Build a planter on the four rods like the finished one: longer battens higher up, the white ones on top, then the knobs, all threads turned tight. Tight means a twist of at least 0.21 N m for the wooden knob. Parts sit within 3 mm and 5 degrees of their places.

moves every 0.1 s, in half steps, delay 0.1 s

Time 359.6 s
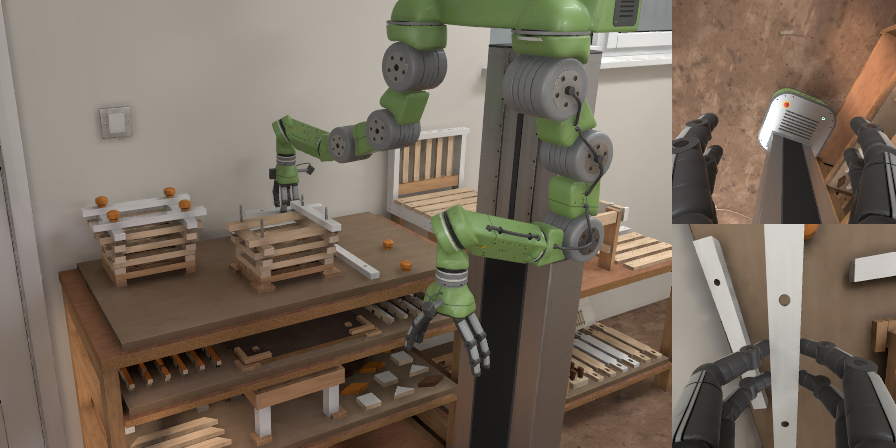C519 R461659752497600506534507406022t518482646i518520646m482520646r482482645e511595688 L554664538500600500423500564126t518574647i518426647m482426647r482574647e621616574

R491420426496540498500
R491424426496538498500
R493428426496538500500
R493432426498538500500
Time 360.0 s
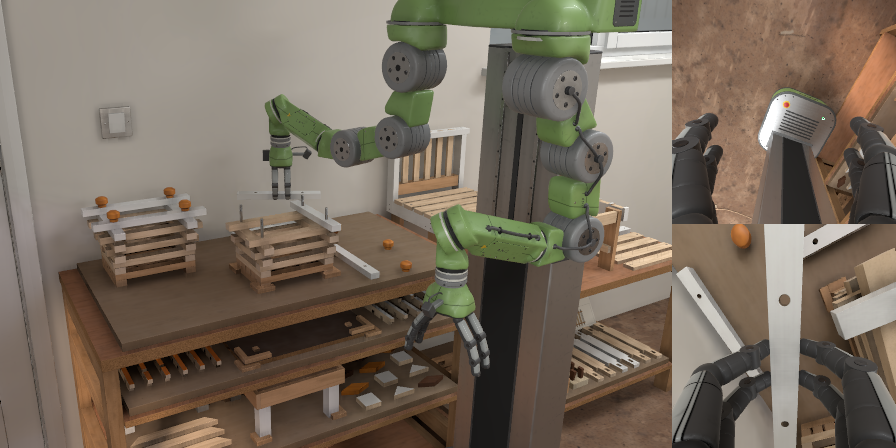C519 R459642737499600506506506400022t518482646i518520646m482520646r482482645e512595679 L554664538500600500423500564126t518574647i518426647m482426647r482574647e621616574

R491444426498538498500
R491460426498540498500
R491480426498540498500
R493494426498538498500
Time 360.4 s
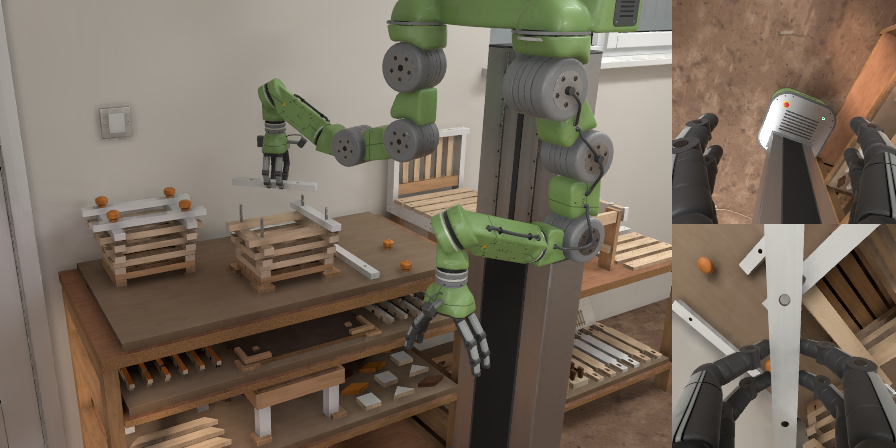C519 R457630721500600506477505403022t518482646i518520646m482520646r482482645e514592671 L554664538500600500423500564126t518574647i518426647m482426647r482574647e621616574

R493500426498538498500
R493502426498538498500
R493502428498538500500
R493502426498538500500
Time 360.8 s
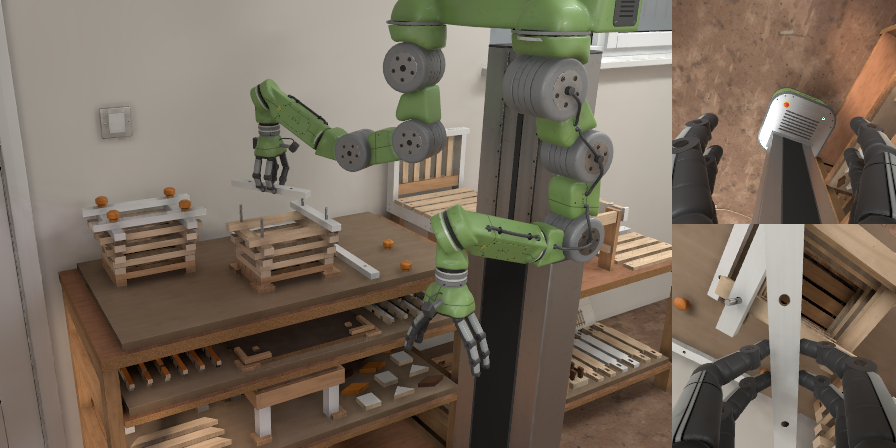C519 R455630705502600505451505413022t518482646i518520646m482520646r482482645e515594664 L554664538500600500423500564126t518574647i518426647m482426647r482574647e621616574

R493502426498538498500
R493502428500538498500
R493502428500538500500
R493502430500536500500
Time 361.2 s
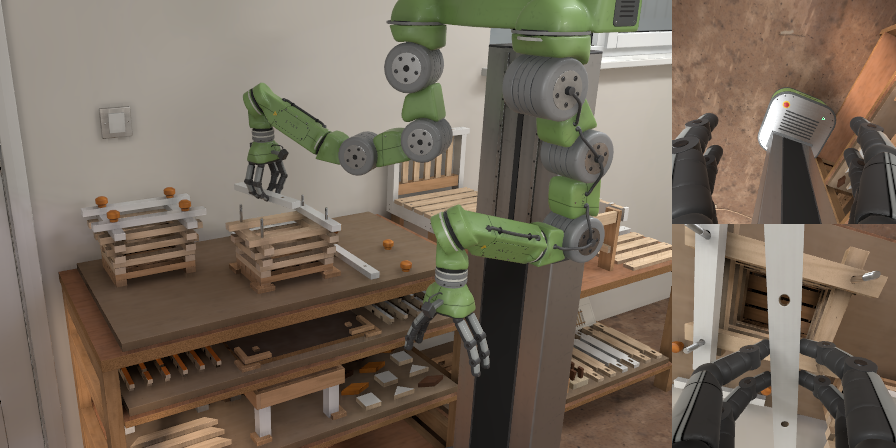C519 R454630690504600504428506431022t518482646i518520646m482520646r482482645e517594658 L554664538500600500423500564126t518574647i518426647m482426647r482574647e621616574

R496500442500530500500
R498500458500522500500
R499500478
hold
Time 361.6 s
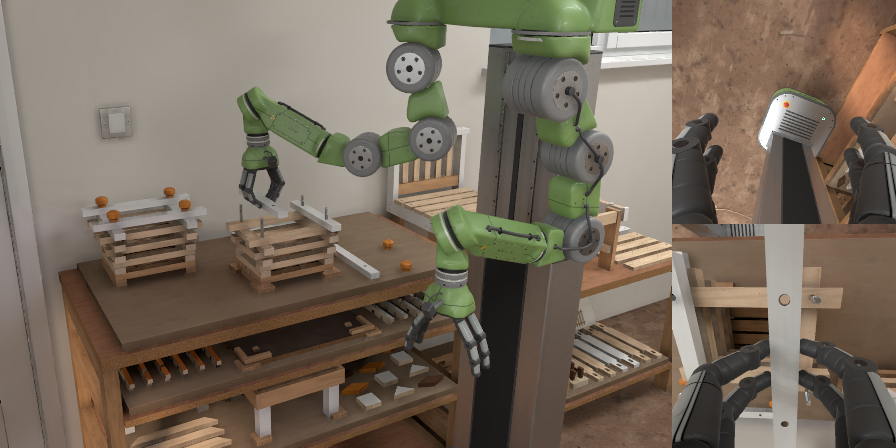C519 R452631677505600504414506449022t518482646i518520646m482520646r482482645e519594653 L554664538500600500423500564126t518574647i518426647m482426647r482574647e621616574

R502498500498500500500
hold
hold
R490500496
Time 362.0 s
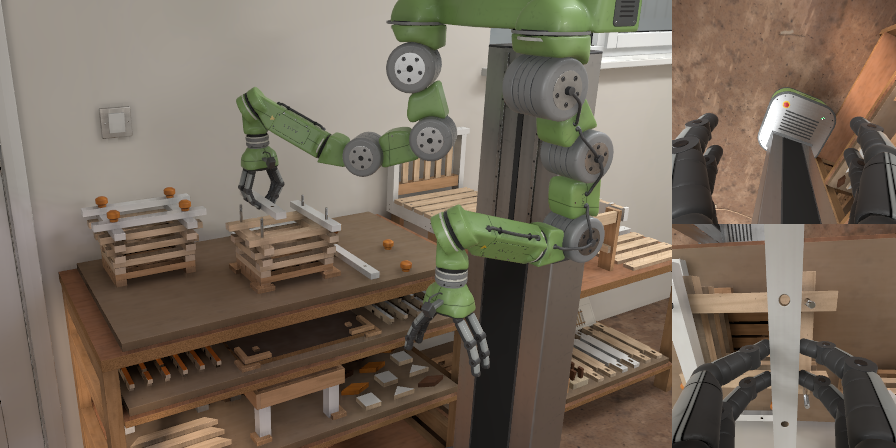C519 R452631676505600503414506450022t518482646i518520646m482520646r482482645e519593653 L554664538500600500423500564126t518574647i518426647m482426647r482574647e621616574

R478502493498498502500
R472502491
R474502493
R482502495500498502500
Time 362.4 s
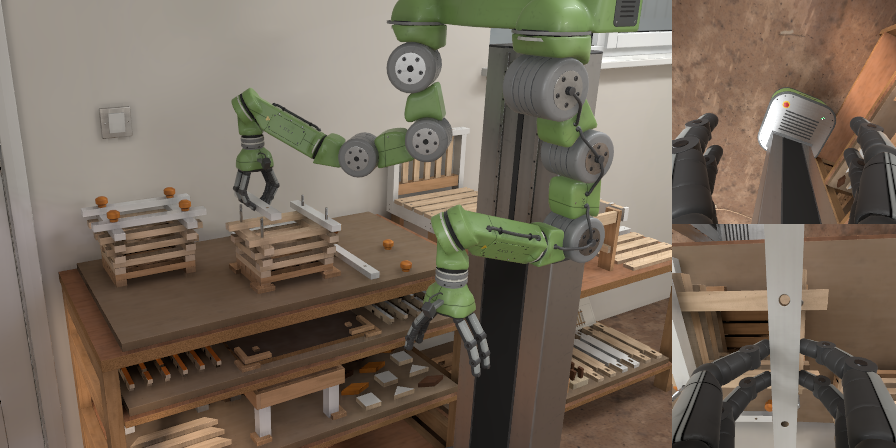C519 R448631675505600502414505449022t518482646i518520646m482520646r482482645e515594654 L554664538500600500423500564126t518574647i518426647m482426647r482574647e621616574

R490504496
R498506498
R502508498
R504510500
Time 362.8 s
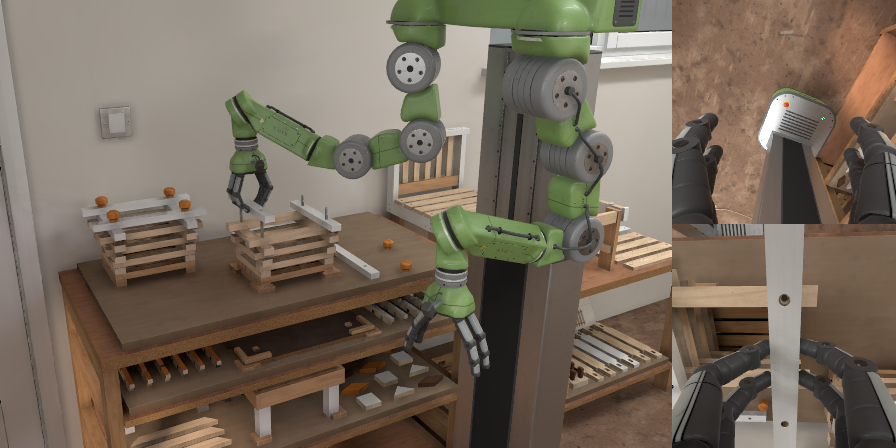C519 R445633674504600502415504448022t518482646i518520646m482520646r482482645e513595654 L554664538500600500423500564126t518574647i518426647m482426647r482574647e621616574

R504512500
R502512500
R502512498
hold
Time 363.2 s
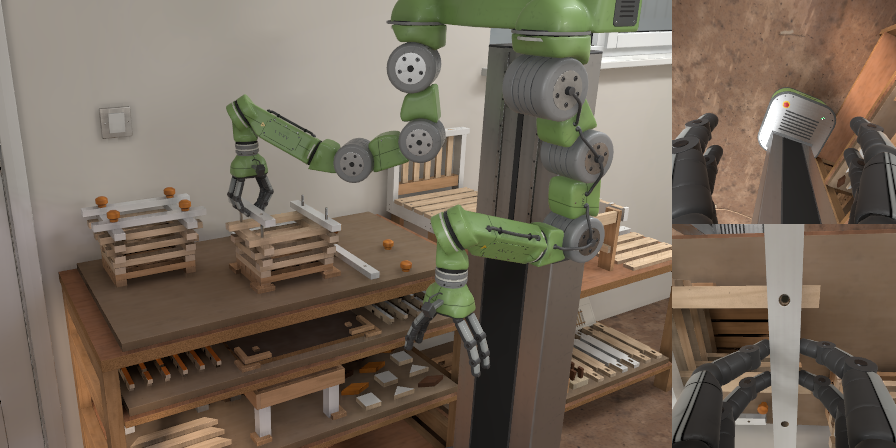C519 R445636674504600502415504448022t518482646i518520646m482520646r482482645e513598654 L554664538500600500423500564126t518574647i518426647m482426647r482574647e621616574

R502500500
hold
hold
R502512500
R504528500e506512498
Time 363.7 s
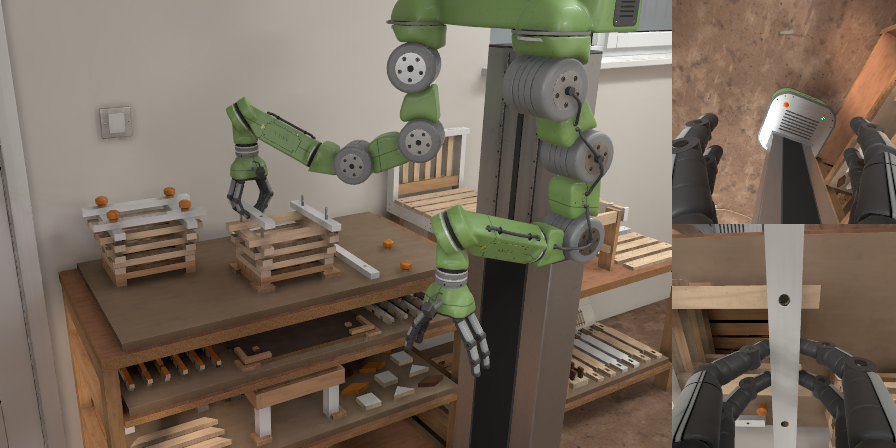C519 R445637674504600502415504448022t518482646i518520646m482520646r482482645e513599654 L554664538500600500423500564126t518574647i518426647m482426647r482574647e621616574

R502534500e508510498
R502534500e508510498
R502528500
R502520500
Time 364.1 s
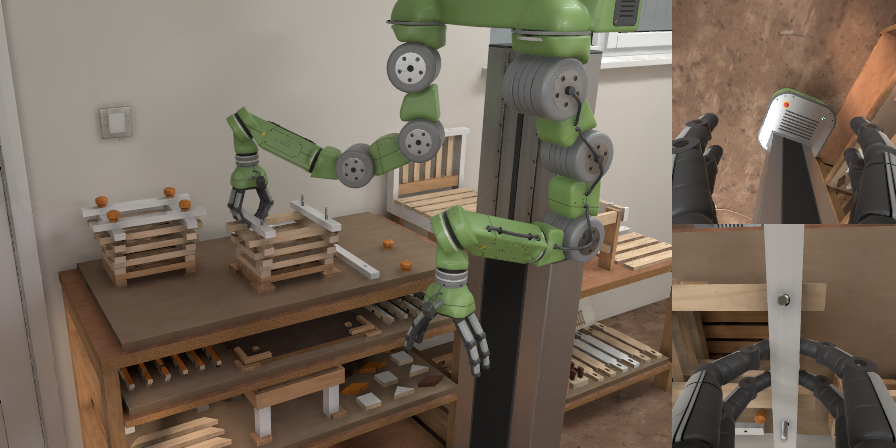C519 R445644674504600502415504448022t518482646i518520646m482520646r482482645e514601654 L554664538500600500423500564126t518574647i518426647m482426647r482574647e621616574

R502508500
hold
R502500500
hold
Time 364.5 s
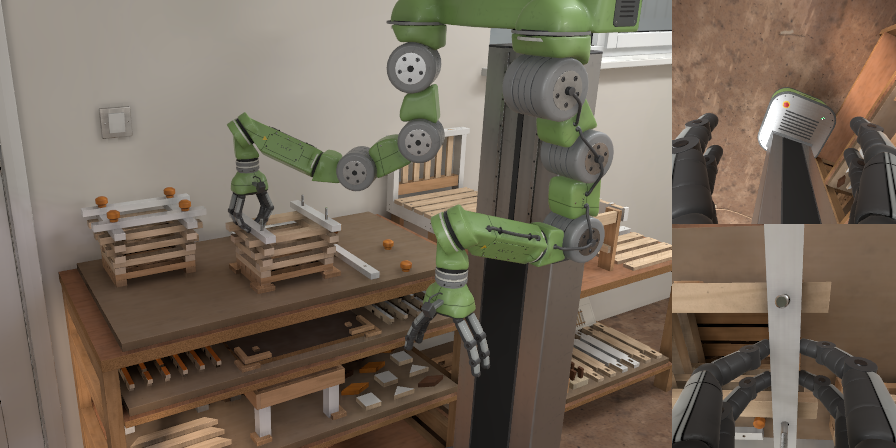C519 R445647674504600502415504448022t518482646i518520646m482519646r482482645e515603654 L554664538500600500423500564126t518574647i518426647m482426647r482574647e621616574

Rt500515495i500477491m500477491r500520493
Rt500505498i500492497m500492497r500507498
Rt500499500i500501500m500501500r500499500
Rt500499500
Rt500499500i500502500m500502500r500499500
Rt500498500i500502500m500502500r500498500
Rt500498500i500502500m500502500r500498500
hold
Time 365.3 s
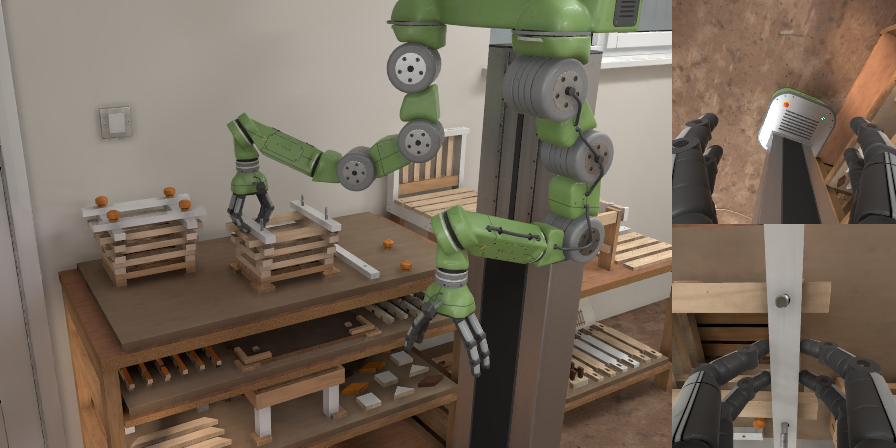C519 R445647674504600502415504448028t518479646i518523646m482523646r482479646e515603654 L554664538500600500423500564126t518574647i518426647m482426647r482574647e621616574

Rt500498500
Rt500498500m500501500r500499500
R502494500t500498500r500498500
R504474502
R504452506500498500500t500499500
R505440518500490500500e498450506 Le500502500
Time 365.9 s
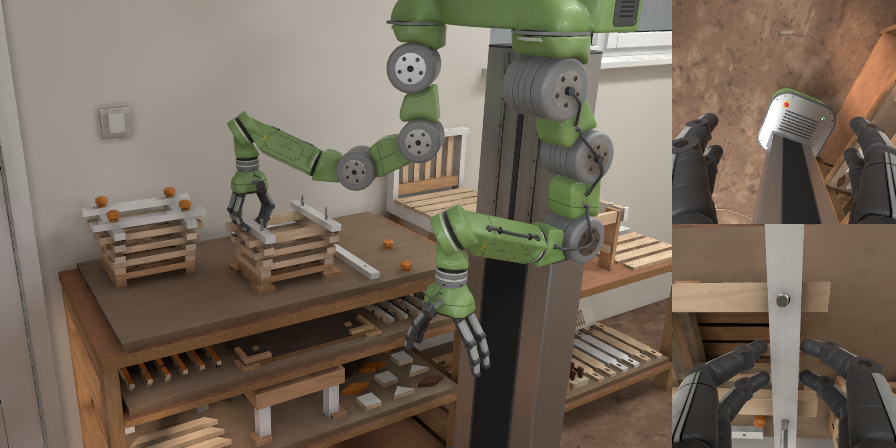C519 R445645675504600502415504448032t518476647i518524646m482524646r482476646e515602654 L554664538500600500423500564126t518574647i518426647m482426647r482574647e621616574

R507442536500482500500
R512456558500474502500
R515472574502468502500
R515484581502464500500
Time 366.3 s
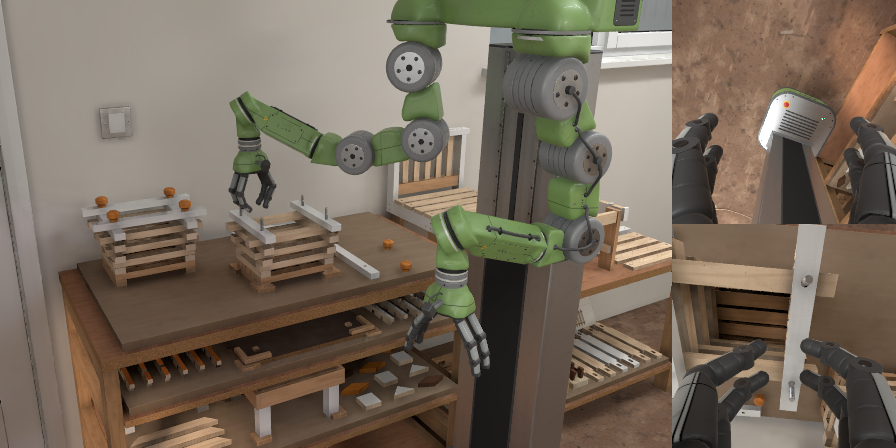C519 R446633682503600502422503438033t518476647i518524646m482524646r482476646e514592656 L554665538500600500423500564126t518574647i518426647m482426647r482574647e621616574

R513492584502462500500
R515500583502462502500
R515504581504462502500
R515504581504462502500
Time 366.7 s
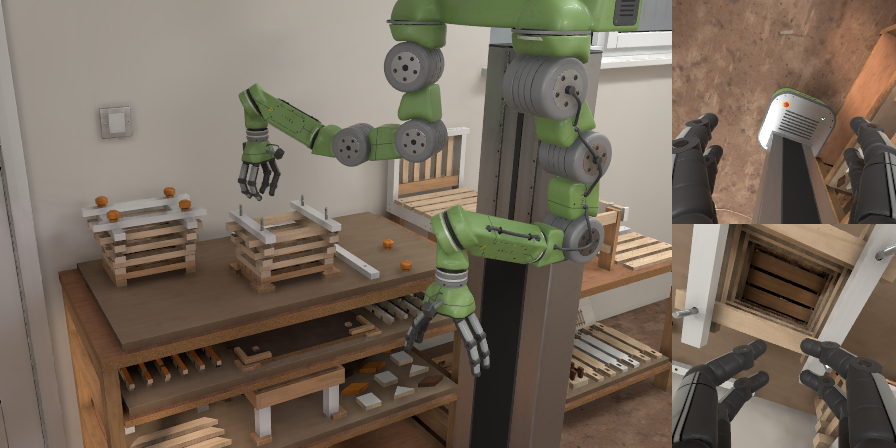C519 R449632700501600503442504419033t518476647i518524646m482524646r482476646e513589663 L554664538500600500423500564126t518574647i518426647m482426647r482574647e621616574

R515504583504462502500
R517504583504462502500
R517504581504462500500
R515504581504462500500
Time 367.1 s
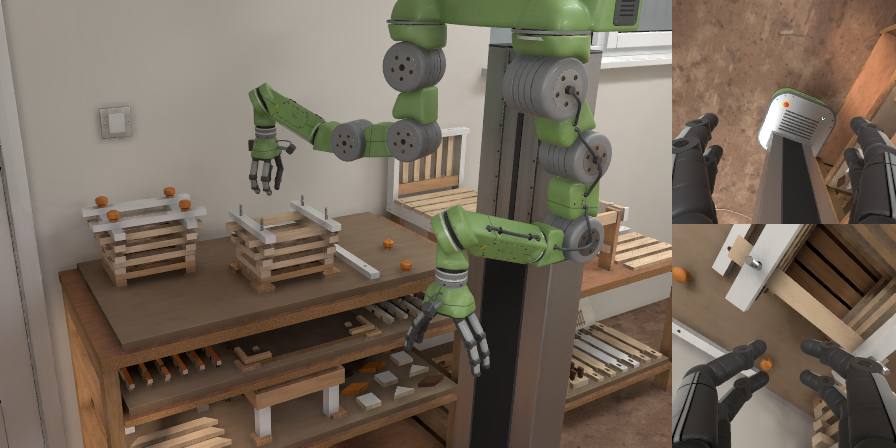C519 R451633719499600505467505406033t518476647i518524646m482524646r482476646e512588670 L554664538500600500423500564126t518574647i518426647m482426647r482574647e621616574

R515504581506462502500
R515504581506462502500
R515504581506462500500
R515504581504462500500
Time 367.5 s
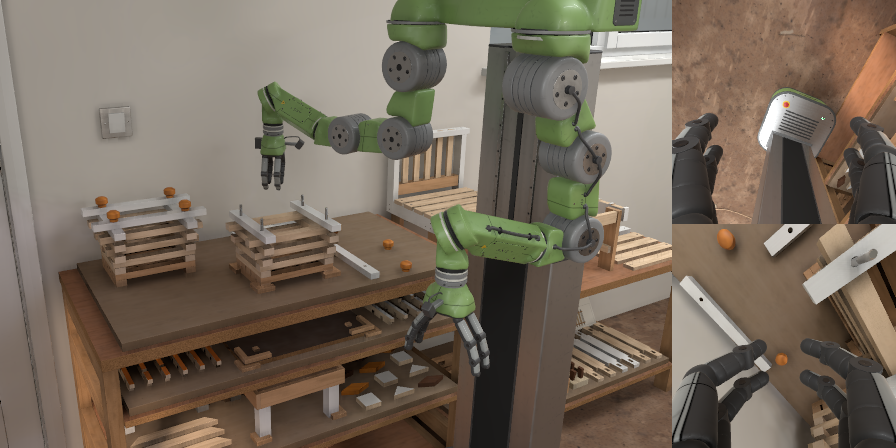C519 R454635737497600508496507400033t518476647i518524646m482524646r482476646e511585679 L554664538500600500423500564126t518574647i518426647m482426647r482574647e621616574

R515504581504462500500
R515504581506462500500
R515504581506462500500
R515504581506462500500e494468552
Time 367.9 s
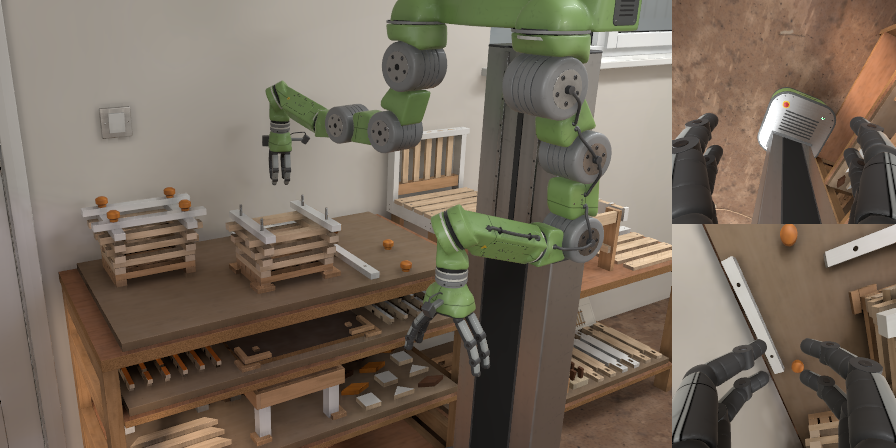C519 R457636755496600509524510404033t518476647i518524646m482524646r482476646e509581690 L554664538500600500423500564126t518574647i518426647m482426647r482574647e621616574

R513504580508464502500e496464552
R510504564506470502500e496472542
R508502546504478500500
R505498524504490500500
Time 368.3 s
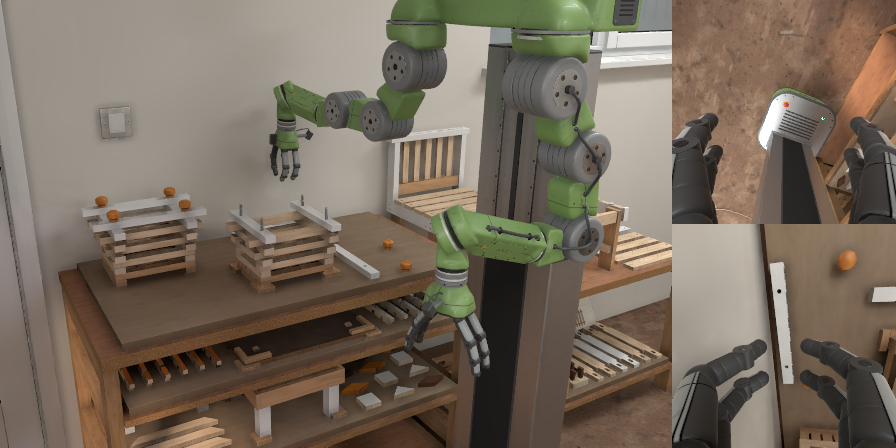C519 R460637772493599511549513414033t518476647i518524646m482524646r482476646e507574701 L554664538500600500423500564126t518574647i518426647m482426647r482574647e621617574

hold
hold
hold
hold
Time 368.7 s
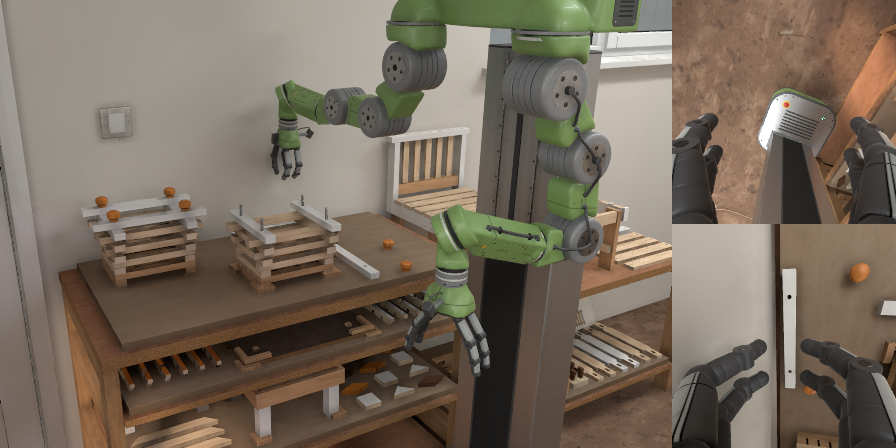C519 R460637775493599512553514416033t518476647i518524646m482524646r482476646e507572703 L554664538500600500423500564126t518574647i518426647m482426647r482574647e621617574

hold
R502502498 L502504500
R502512498e500512502 L502514498e502508500
R502528498e500526502 L502528498e502522500
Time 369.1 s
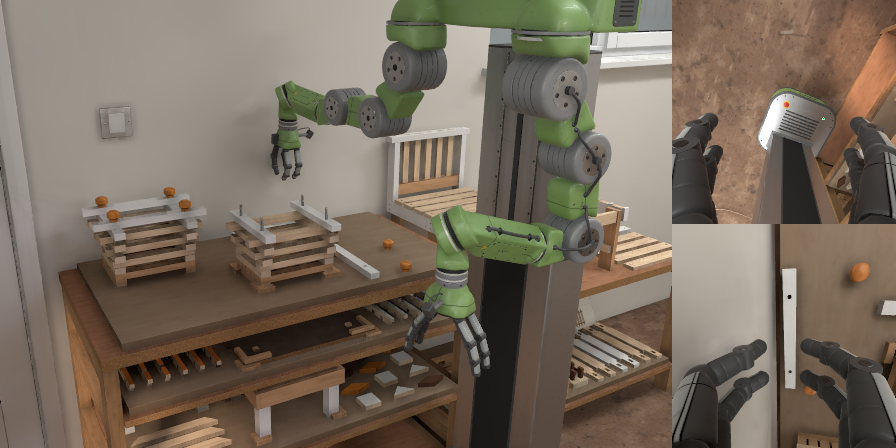C519 R460638775493599512553514416033t518476647i518524646m482524646r482476646e507573703 L554665539500600500423500564126t518574647i518426647m482426647r482574647e621617574

R502540498e498536502 L500542498e502532500
R502540498e498536502 L500542500e502534500
R500532498e500532502 L502534498e502534500
R502530498e500532502 L502534498e502534500
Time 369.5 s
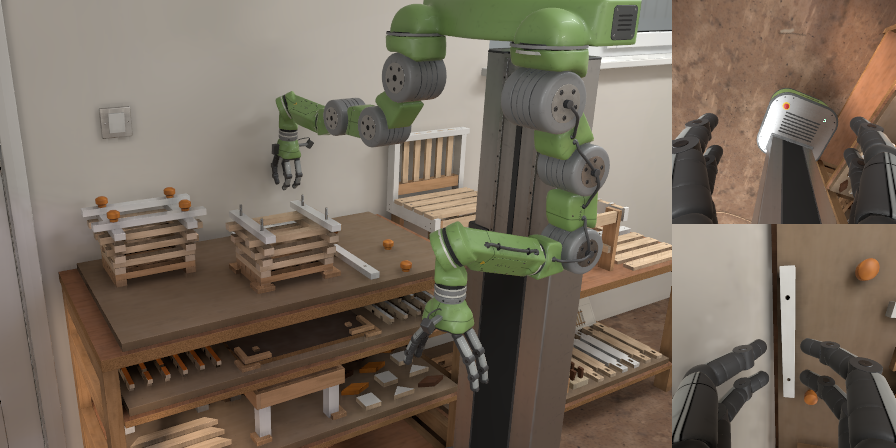C519 R460646775493599512553514416033t518476647i518524646m482524646r482476646e507579703 L554673538500600500423500564126t518574647i518426647m482426647r482574647e621623574

R502530498e500534502 L502534498e500534498
R502530498e500534502 L502532500e500534498
R502532498e498534502 L502534500e502534498
R502532498e498532502 L500534498e500534498
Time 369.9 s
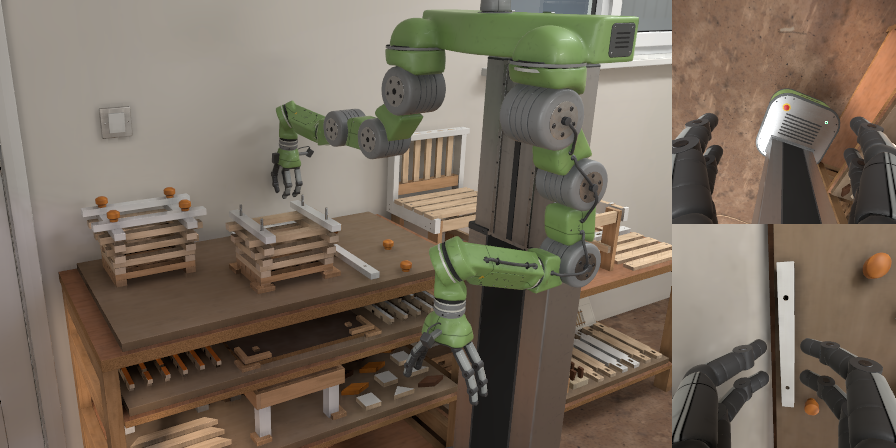C519 R460653775493599512552514416033t518476647i518524646m482524646r482476646e507587703 L554680538500600500423500564126t518574647i518426647m482426647r482574647e621630574

R502532498e498532502 L500534498e500534498
R500530498e498532502 L502532498e500534500
R500532498e498534502 L502534500e502534500
R502532498e500534502 L502532500e500534498
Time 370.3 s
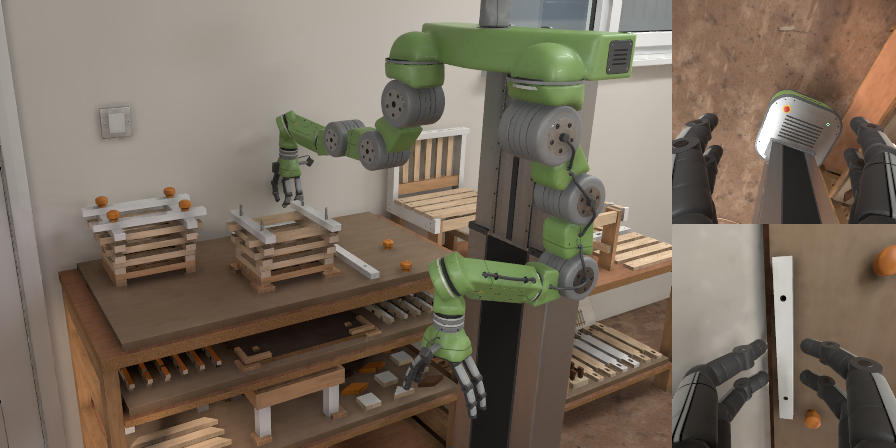C519 R460661775493599512552514416033t518476647i518524646m482524646r482476646e507594703 L554688538500600500423500564126t518574647i518426647m482426647r482574647e621637574

R502524498e500530502 L502526498e500534498
R502510498e500520502 Le498524498
L500502498
hold
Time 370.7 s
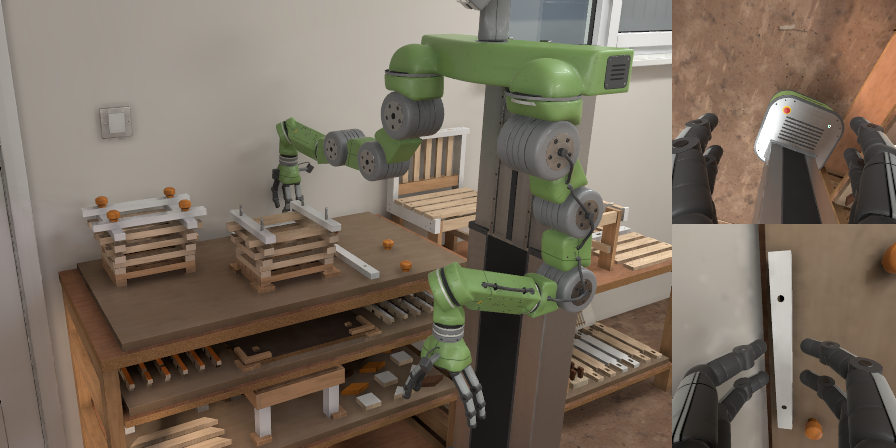C519 R460665775493599512552514416033t518476647i518524646m482524646r482476646e507600703 L554692538500600500423500564126t518574647i518426647m482426647r482574647e621644574

hold
hold
R492512494
R478526491
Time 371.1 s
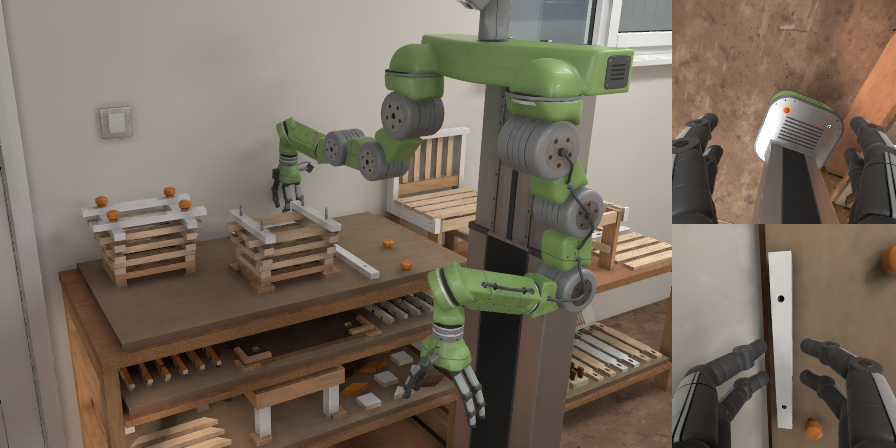C519 R460666775493599512552514416033t518476647i518524646m482524646r482476646e507600703 L554692538500600500423500564126t518574647i518426647m482426647r482574647e621644574

R466540487
R461550485500498500500
R471548487e482520501
R486540493 Le500502500
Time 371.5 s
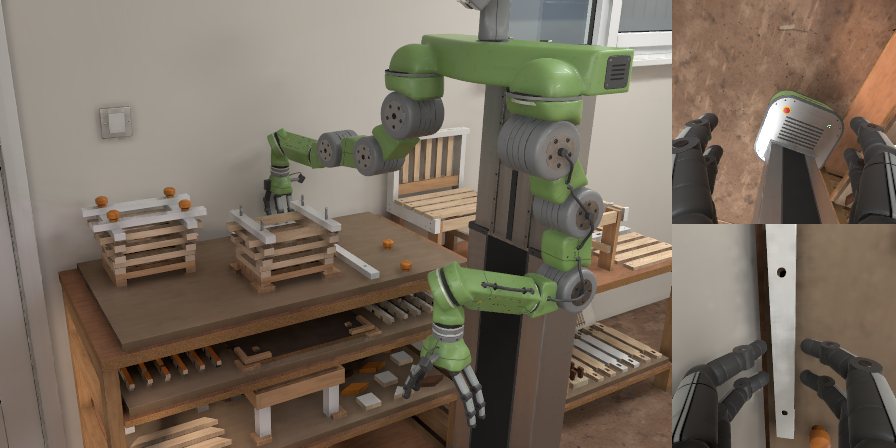C519 R452675773493599511553513416033t518476647i518524646m482524646r482476646e503601704 L554692538500600500423500564126t518574647i518426647m482426647r482574647e621644574

R496530496
R500518500
R504514498
hold
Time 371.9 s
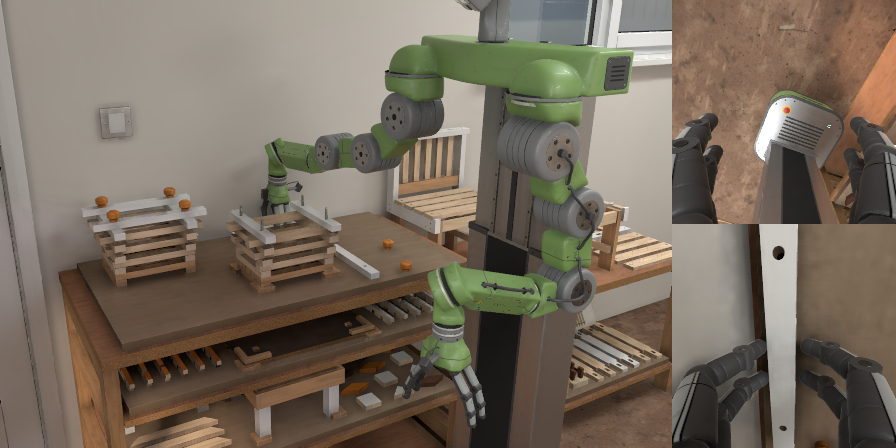C519 R451681772493599512553514416033t518476647i518524646m482524646r482476646e501604704 L554692538500600500423500564126t518574647i518426647m482426647r482574647e621644574

hold
hold
Rt500505500i500496500m500496500r500504500
hold
Rt500505500i500496500m500495500
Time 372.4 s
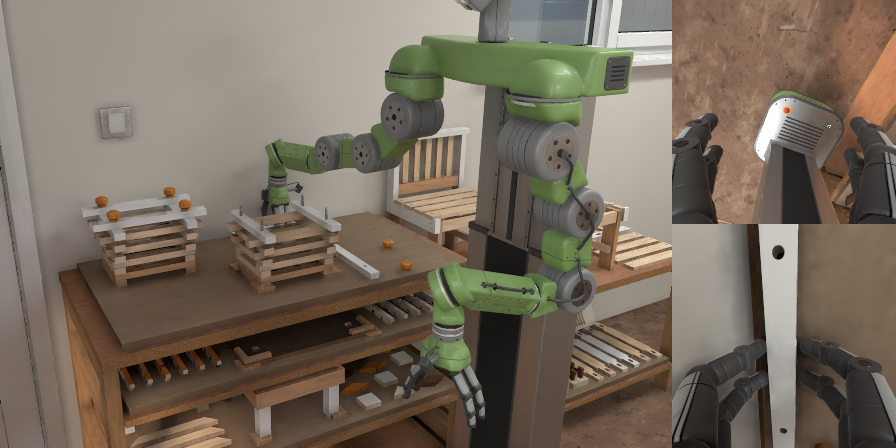C519 R451682772493599512553514416029t518478647i518523646m482523646r482477646e501604704 L554692538500600500423500564126t518574647i518426647m482426647r482574647e621644574

Ri500496500m500495500r500504500
Rt500501500i500499500m500499500r500499500
Rt500504499i500495499m500495499r500505499
Rt500508497i500490497m500490497r500510497
Rt500511496i500486495m500487495r500514495
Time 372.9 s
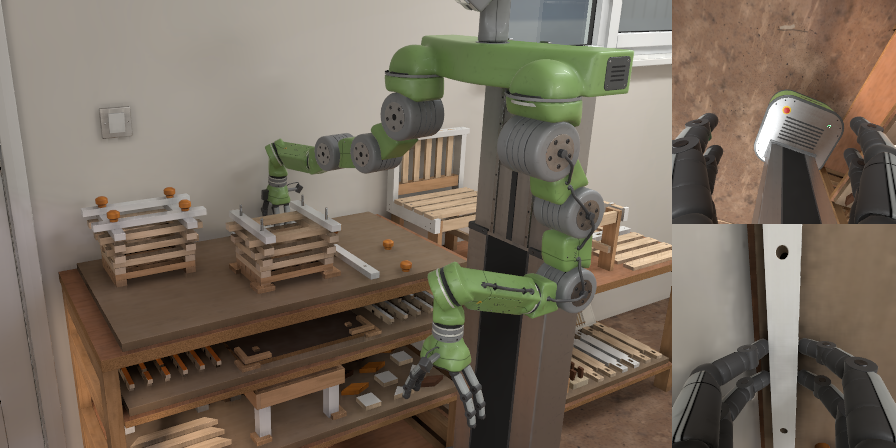C519 R451682772493599512553514416025t518480647i518521647m482520647r482479646e501604704 L554692538500600500423500564126t518574647i518426647m482426647r482574647e621644574

R500488498r500513496
R498472496t500509497r500512496
R492452490
R483438483
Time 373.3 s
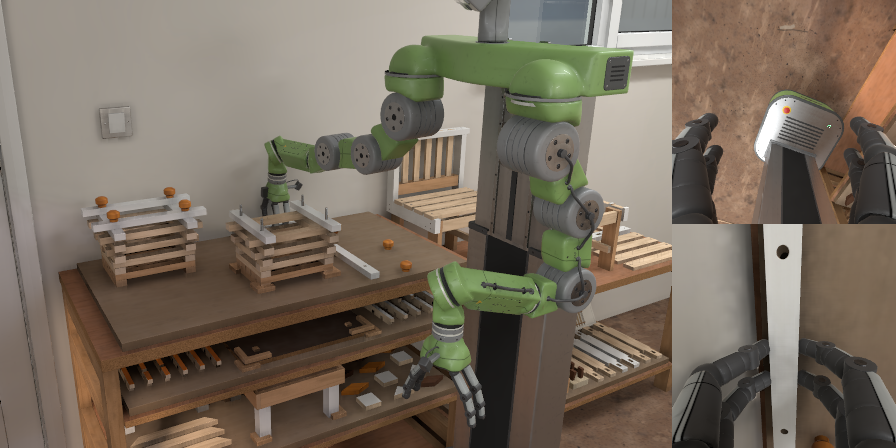C519 R451678772493599512553514416023t518481646i518520646m482520646r482480646e501604704 L554692538500600500423500564126t518574647i518426647m482426647r482574647e621644574

R471436471
R458440458
R448444450
R444448448
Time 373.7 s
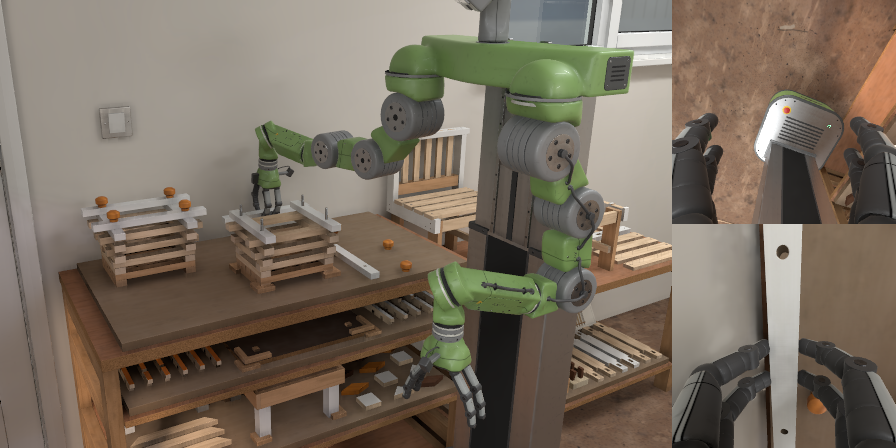C519 R443665765493599512553514416023t518481646i518520646m482520646r482480646e499601700 L554692538500600500423500564126t518574647i518426647m482426647r482574647e621644574

R450456456
R465468467
R481480479
hold
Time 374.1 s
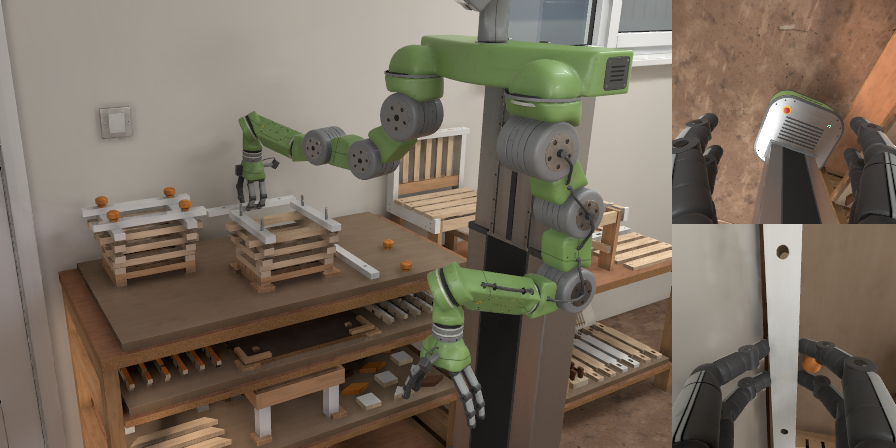C519 R433657757493599512553514416023t518481646i518520646m482520646r482480646e494598695 L554692538500600500423500564126t518574647i518426647m482426647r482574647e621644574

R502496498
hold
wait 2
R502496498
hold
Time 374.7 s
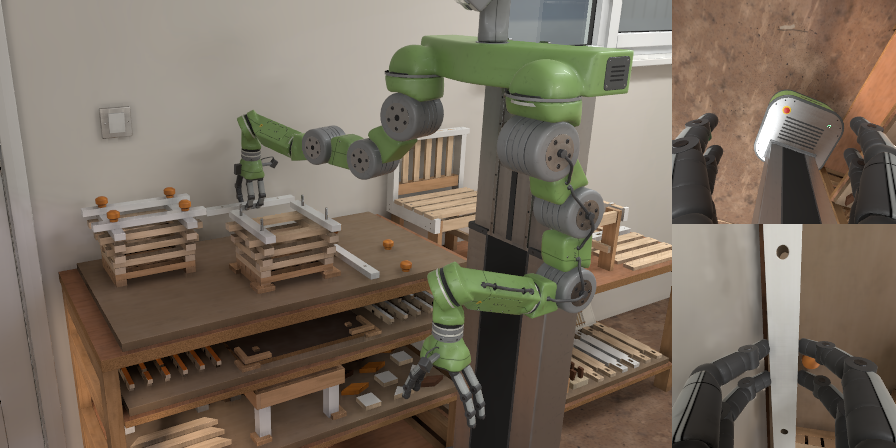C519 R433657756493599512553514416023t518481646i518520646m482520646r482480646e493597695 L554692538500600500423500564126t518574647i518426647m482426647r482574647e621644574

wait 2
R504494498 L502496500
R504482498e500490500 L502486500e502484500
R502466498e500472500 L502470498e500466500
R502450500e500456500 L502454498e500454500
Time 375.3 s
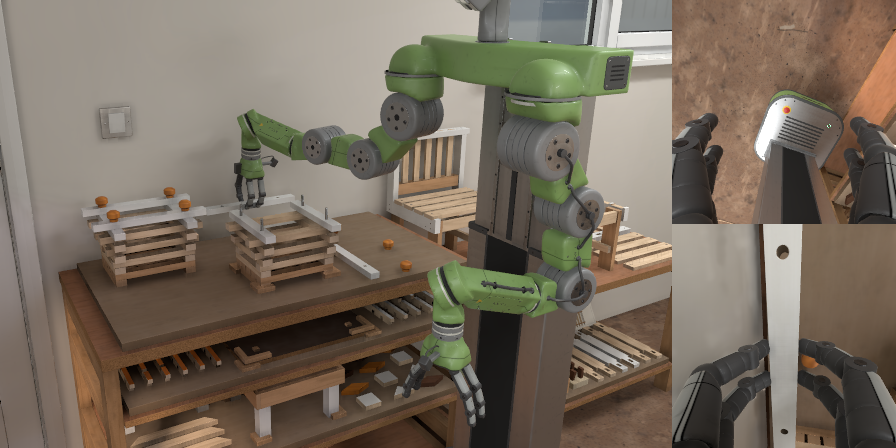C519 R433655756493599512553514416023t518481646i518520646m482520646r482480646e493596695 L554691538500600500423500564126t518574647i518426647m482426647r482574647e621643574

R504444498e500450500 L502446498e500452498
R504442498e500448500 L502446500e500454498
R502452498e498452502 L502454500e500456498
R502456500e498456502 L502458498e500456500
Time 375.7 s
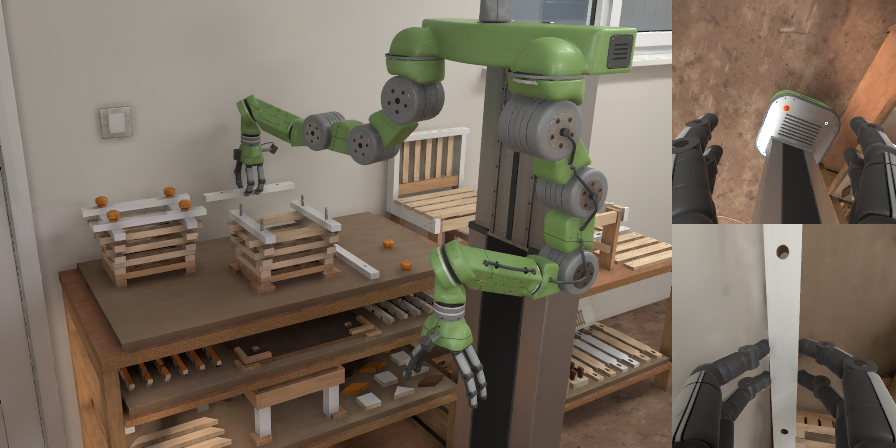C519 R433644756493599512553514417023t518481646i518520646m482520646r482480646e493586695 L554680538500600500423500564126t518574647i518426647m482426647r482574647e620633574

R502454500e500456500 L502456498e500456500
R502458498e500458500 L502460500e502458500
R504472498e500466500 L502474500e504464500
hold
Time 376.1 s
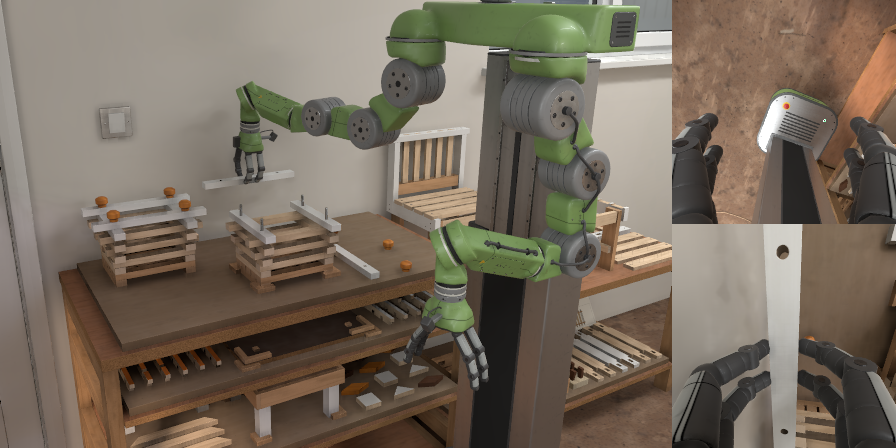C519 R433635756493599512553514416023t518481646i518520646m482520646r482480646e493577695 L554671538500600500423500564126t518574647i518426647m482426647r482574647e620624574

hold
R502498498
hold
hold
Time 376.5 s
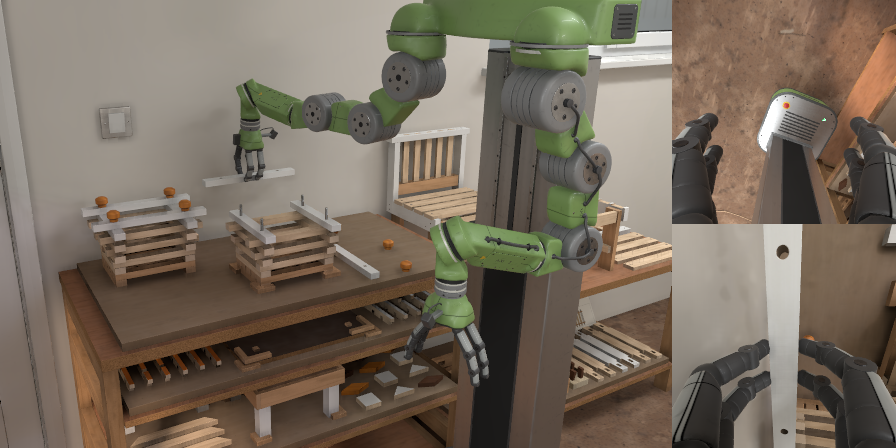C519 R433634756493599512553514416023t518481646i518520646m482520646r482480646e493575695 L554670538500600500423500564126t518574647i518426647m482426647r482574647e621621574

B499501500
B495508500
B489519500
B482532500
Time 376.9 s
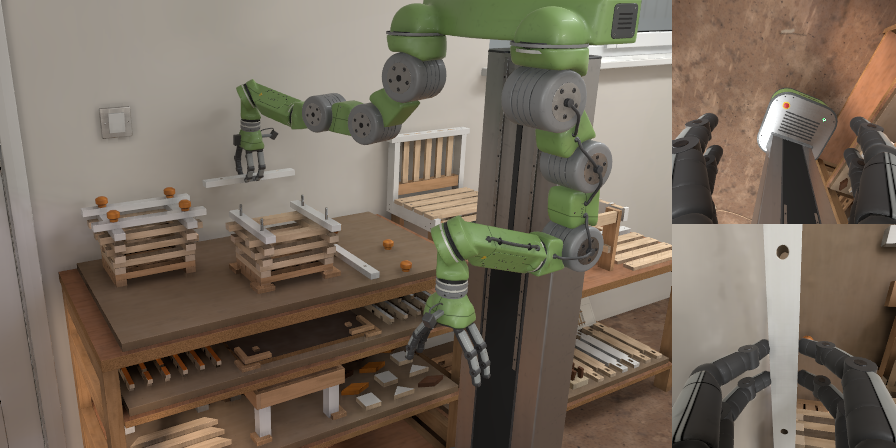C519 R434635755493599511553513416023t518481646i518520646m482520646r482480646e495575694 L555670538501600500423501564126t518574647i518426647m482426647r482574647e622621573

B476542500
B471549500
B469552500
B469553500
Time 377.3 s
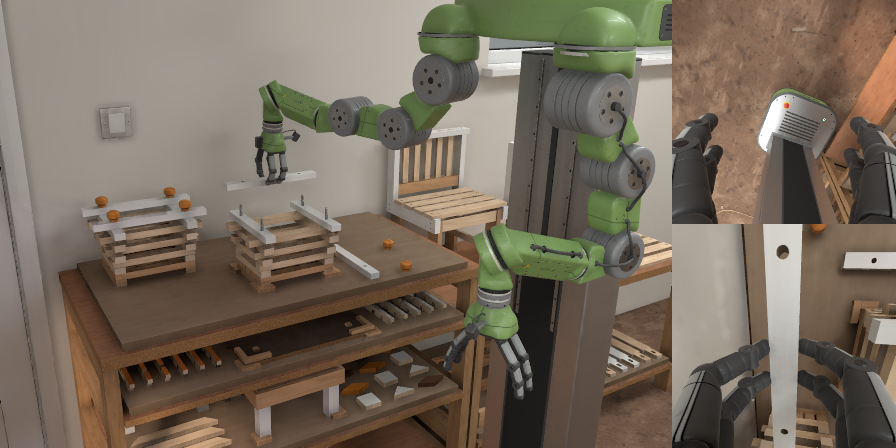C519 R451634746493599512553514417023t518481646i518520646m482520646r482480646e512575684 L572670528500600500423500564126t518574647i518426647m482426647r482574647e639621564

B472549500
B475543500
B480534500
B486524499
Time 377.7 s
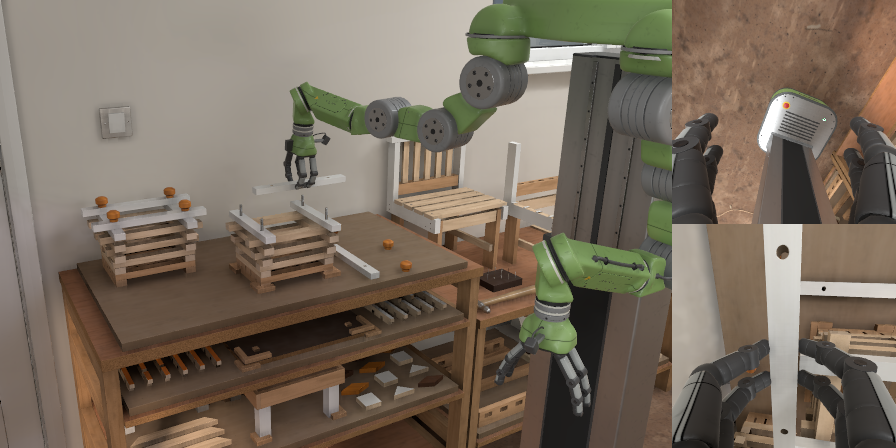C519 R475633732493599512553514416023t518481646i518520646m482520646r482480646e533575673 L596670515500600500423500564126t518574647i518426647m482426647r482574647e660621551

B494512500
hold
L494500502
hold
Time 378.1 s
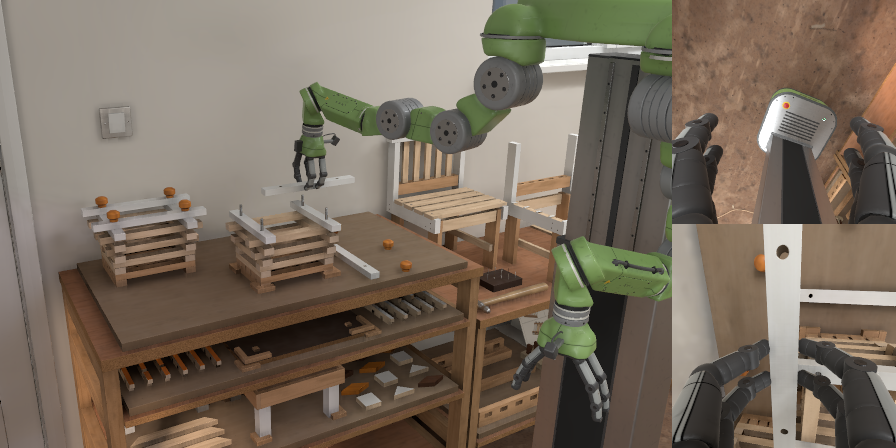C519 R480633729492599512553514417023t518481646i518520646m482520646r482480646e539575669 L601670512500600500423500564126t518574647i518426647m482426647r482574647e667621547

hold
hold
hold
hold
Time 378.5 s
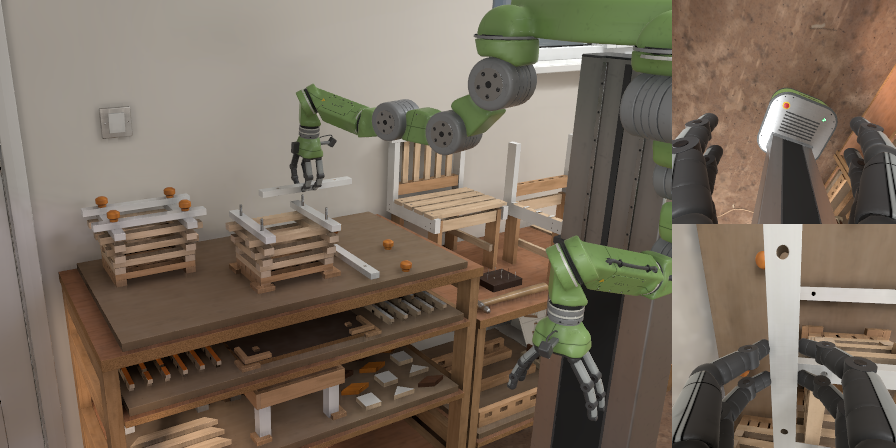C519 R479634730493599512553514416023t518481646i518520646m482520646r482480646e539575669 L600670512500600500423500564126t518574647i518426647m482426647r482574647e666621548

hold
hold
R481492485
R463482465500502500500
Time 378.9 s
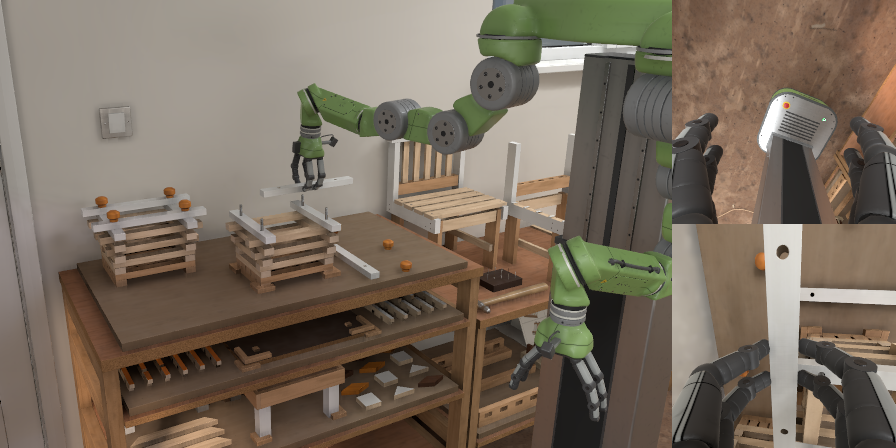C519 R479634730493599512553514416023t518481646i518520646m482520646r482480646e539575669 L600670512500600500423500564126t518574647i518426647m482426647r482574647e667621548

R442478444498504500500
R431482433498506498500
R438488440498504498500
R454494456498502500500
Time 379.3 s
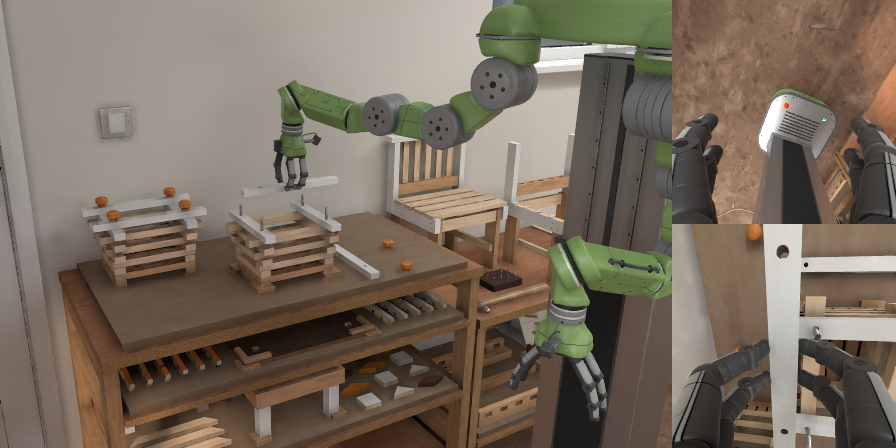C519 R465630718494599511551512415023t518481646i518520646m482520646r482480646e532571665 L600670512500600500423500564126t518574647i518426647m482426647r482574647e667621548

R475496477
hold
hold
hold
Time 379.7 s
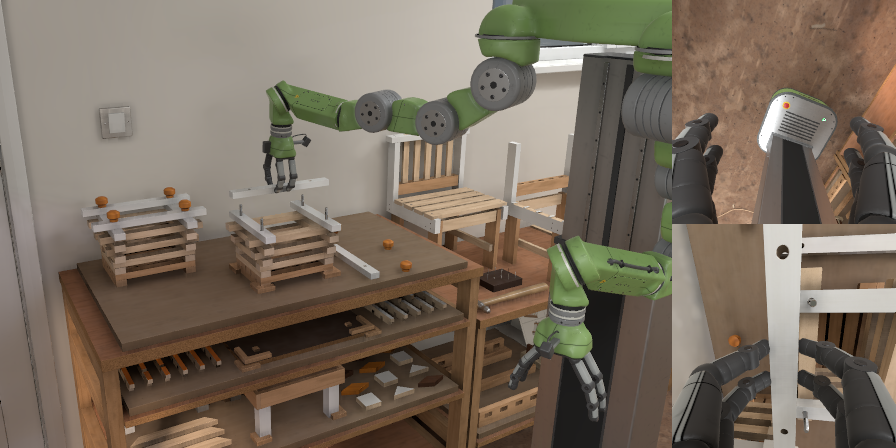C519 R460630713494599510550512414023t518481646i518520646m482520646r482480646e528568663 L600670512500600500423500564126t518574647i518426647m482426647r482574647e667621548

hold
hold
R493500478
R484502459
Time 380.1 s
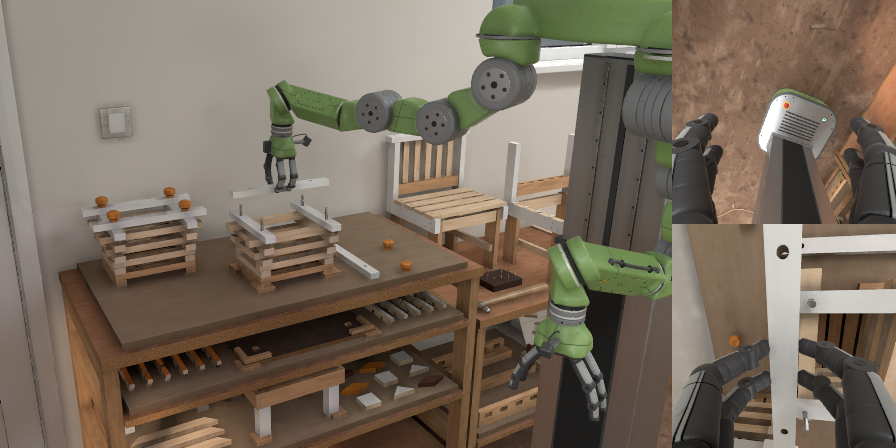C519 R460630713494599510550512414023t518481646i518520646m482520646r482480646e528569663 L600670512500600500423500564126t518574647i518426647m482426647r482574647e667621548

R482500451502498498500
R484498455
R489500466
R495502480
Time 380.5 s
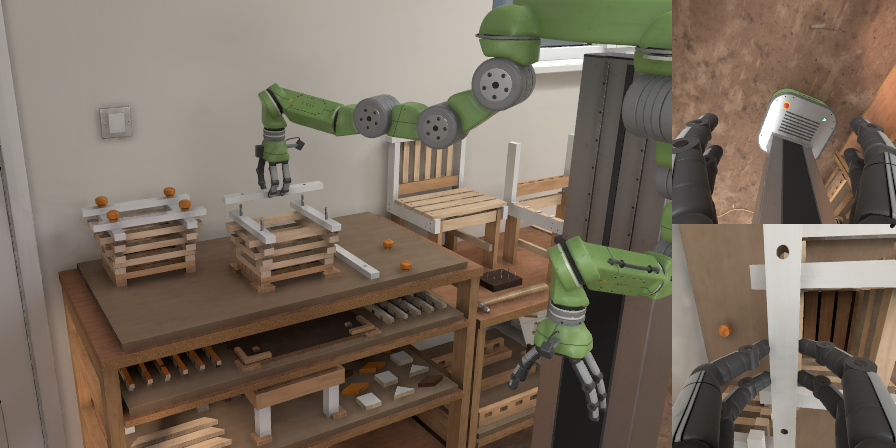C519 R457631704495599511551512415023t518481646i518520646m482520646r482480646e526571658 L600670512500600500423500564126t518574647i518426647m482426647r482574647e667621548

R500506492
R502510498
R504510500
R504510500
